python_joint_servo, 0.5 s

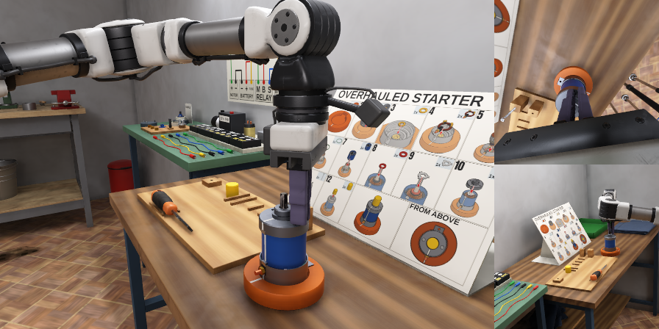R joints -7 100 89 102 80 88 -23, 602 -352 124, 0 -1 -100, -95 -31 0, 8. Torso joints 606. Camera 241 -568 298, 74 63 -25, 64 -77 -2
arm.servo_j([-0.130, 1.746, 1.559, 1.782, 1.396, 1.537, -0.398])
arm.gripper.move(0.008)
torso.move(0.606)

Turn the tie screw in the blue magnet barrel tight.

arm.servo_j([-0.131, 1.706, 1.525, 1.798, 1.428, 1.577, 0.519])
arm.gripper.move(0.000)
